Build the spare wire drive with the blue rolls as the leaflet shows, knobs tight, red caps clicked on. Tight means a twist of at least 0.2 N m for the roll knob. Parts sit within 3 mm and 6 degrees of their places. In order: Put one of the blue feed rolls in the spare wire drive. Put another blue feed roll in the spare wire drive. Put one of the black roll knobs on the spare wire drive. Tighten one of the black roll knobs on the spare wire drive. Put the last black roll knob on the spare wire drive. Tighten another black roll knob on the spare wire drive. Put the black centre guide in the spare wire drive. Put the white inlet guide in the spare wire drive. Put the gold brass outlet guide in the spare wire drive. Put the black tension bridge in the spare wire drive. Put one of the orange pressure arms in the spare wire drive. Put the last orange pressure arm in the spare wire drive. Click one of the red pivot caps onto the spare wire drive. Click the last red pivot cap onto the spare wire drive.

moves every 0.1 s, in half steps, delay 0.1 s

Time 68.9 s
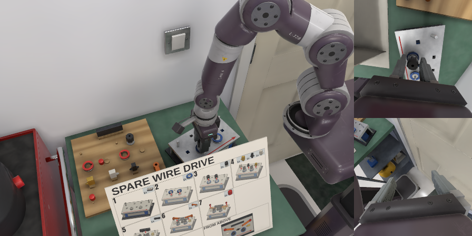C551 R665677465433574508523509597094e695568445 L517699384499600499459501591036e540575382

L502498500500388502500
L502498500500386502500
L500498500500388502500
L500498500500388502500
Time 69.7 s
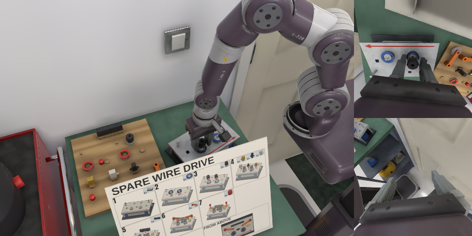C551 R665677465433574508523509597094e695568445 L516699384499600499415499447036e541576382

L502498500500386500500
L502500500500390500500
L500500500500412502500
L500498500500436502464
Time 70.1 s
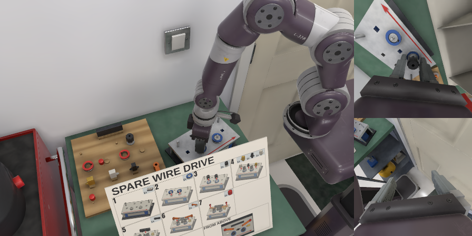C551 R665677465433574508523509597094e695568445 L517699384499600498482498402036e541576382

L502498500502466500500
hold
hold
hold
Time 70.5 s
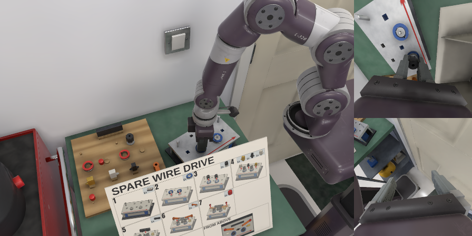C551 R665677465433574508523509597094e695568445 L517699384499600499504499400026e542576382

L502500500500500500500
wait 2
L502500500500528500500
L502500500498560500500
L502500500498584500500
L502500500498602498500
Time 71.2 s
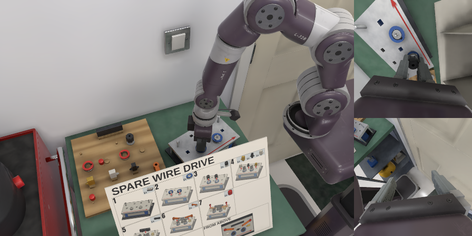C551 R665677465433574508523509597094e695568445 L517699384499600499482499402026e542576382

L502500500498610498500
L500500498498608498500
L500500498498588498500
L500500498498564500500
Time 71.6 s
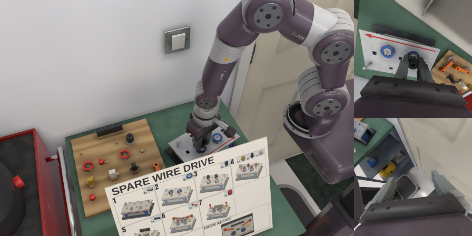C551 R665677465433574508523509597094e695568445 L517699384499600499417499444026e541576382

L500500498500548500500
L500500498500538500500
L500500498500534500500
L500498498500534500500
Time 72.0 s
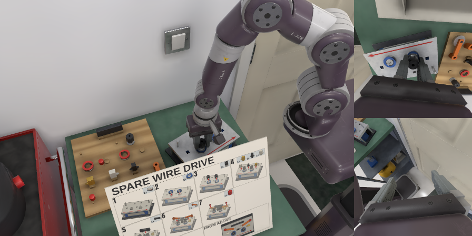C551 R665677465433574508523510597094e695568445 L517699384499600499401499484026e540576382

L500498498500534500500
L498498498500534500500
L498498498500534500500
L498498498498534500500
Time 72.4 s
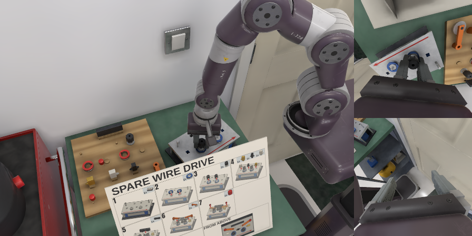C551 R665677465433574508523510597094e695568445 L517699384499600499401499510026e540576382

L498498498498534500500
L498498498498532500500
L498498498498526500500
L498498498498518500500
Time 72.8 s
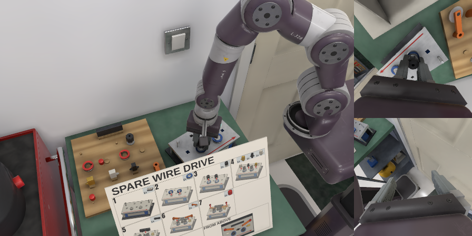C551 R665677465433574508523509597094e695568445 L517699384499600499406499533026e540575382

L500500500500500500500
hold
hold
hold
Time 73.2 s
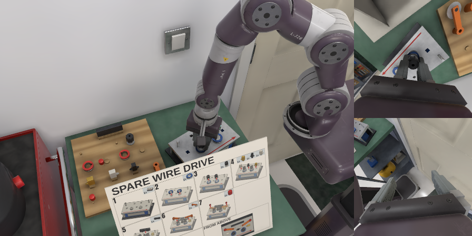C551 R665677465433574508523509597094e695568445 L517699384499600499407499536026e540575383

hold
L500500500500500500500
L500500500500510500500
L500500500500522500500
L500500500500524500500
L500500500500520500500
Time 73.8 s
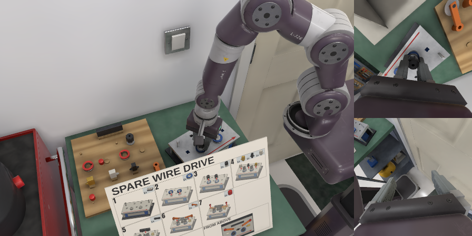C551 R665677465433574508523509597094e695568445 L517699384498600499411499546026e540575382

hold
hold
hold
L500500500500502500510
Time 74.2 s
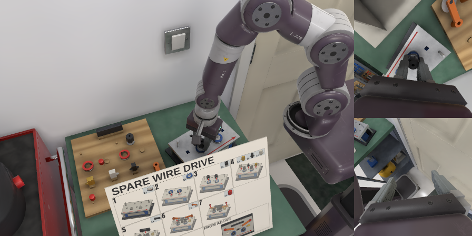C551 R665677465433574508523509597094e695568445 L517699384498600499413499549026e540575382

hold
hold
L500498500500502500500
hold
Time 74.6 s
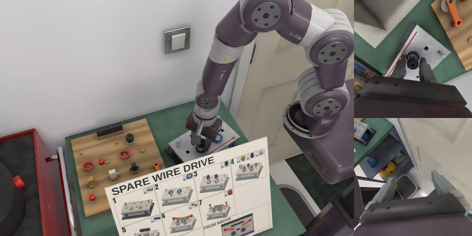C551 R665677465433574508523509597094e695568445 L517699384499600499413499550036e540575383

hold
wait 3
L504498498
hold
hold
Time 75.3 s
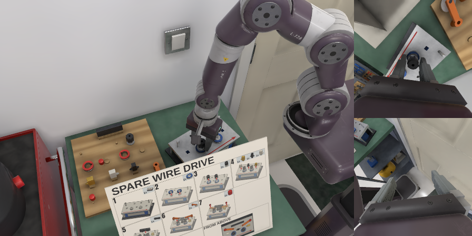C551 R665677465433574508523509597094e695568445 L517699384498600499414499550036e540575382

hold
L500484500
L500468500
L494462502500494500500
L486466505500484500500
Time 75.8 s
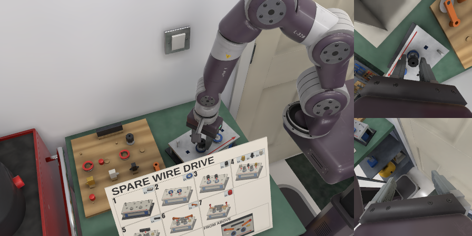C551 R665677465433574508523509597094e695568445 L517694384498600499413499550036e544572382

L466482508500464498500
L443494514500442498505
L419500519500424500500
L401500524500412500500
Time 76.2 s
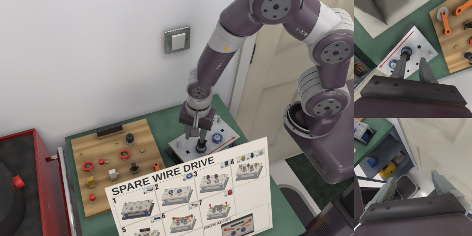C551 R665677465433574508523509597094e695568445 L510691386499600499403500525041e542572383

L395500527502406500500
L393500527502404502500
L393500527500404502500
L393504527500406502500
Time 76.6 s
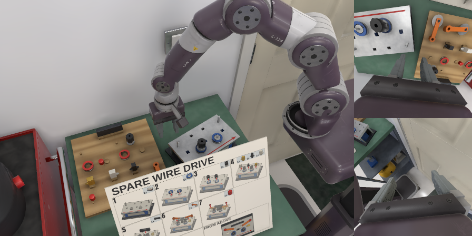C551 R665677465433574508523509597094e695568445 L487691392500600500409500457041e531580386

L397520524500414502500
L403536522500424502500
L423552519500446502500
L445560513500468504500
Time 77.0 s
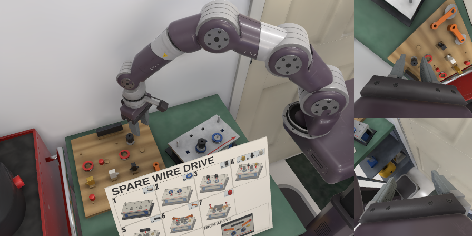C551 R665677465433574508523509597094e695568445 L465695398501600500454500411041e519596389

L468548508500484504500
L488528503
L498512500
hold
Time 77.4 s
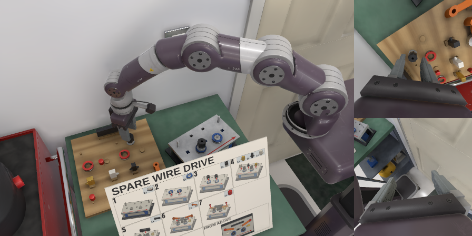C551 R665677465433574508523509597094e695568445 L457706400501600500469500405041e513609390

hold
hold
hold
hold
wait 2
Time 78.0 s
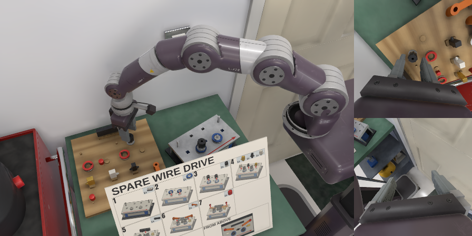C551 R665677465433574508523509597094e695568445 L457706400500600500468500405041e513609390

hold
L504496500
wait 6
L500508498
L500520498
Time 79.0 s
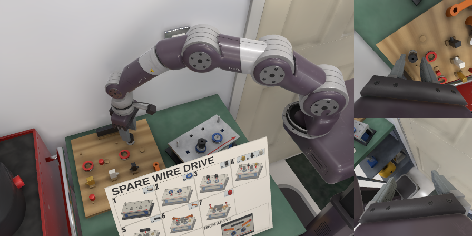C551 R665677465433574508523509597094e695568445 L457706400500600500468500405041e513609390

L500528500
L502532500
L502524500
L502512500
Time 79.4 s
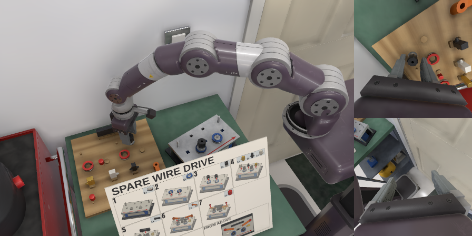C551 R665677465433574508523509597094e695568445 L456712400500600500468500405041e512614391

L502504500
hold
hold
L502498498500502500460
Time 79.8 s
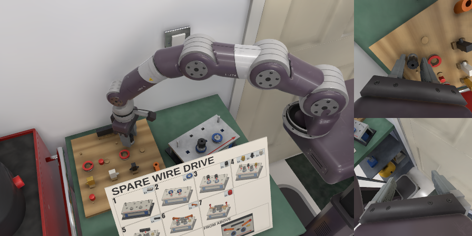C551 R665677465433574508523509597094e695568445 L456714400500600500468500405041e512615391

hold
hold
L502496500
hold
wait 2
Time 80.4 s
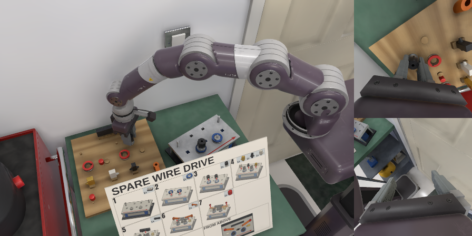C551 R665677465433574508523509597094e695568445 L456714400500600500468500405026e511615391

L502480500
L506458500500496500500
L522430497500484500500
L544412495500468500500
L574418495500442498500
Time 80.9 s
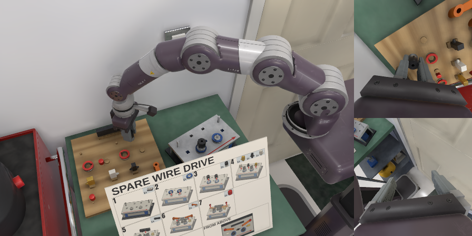C551 R665677465433574508523509597094e695568445 L459703400499600500476500403026e516602390

L602440494500420498500
L622468490500410498500
L632488490500404496500
L636496490500402496500
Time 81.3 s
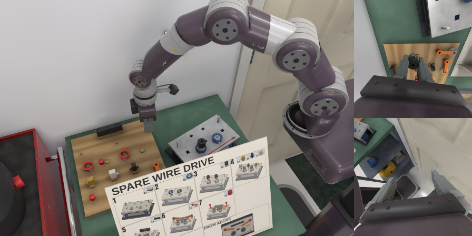C551 R665677465433574508523509597094e695568445 L478693398498600500526501403026e526586389

L636498492500402498500
L636498492500402498500
L634498490500404498500
L624498490500418498500
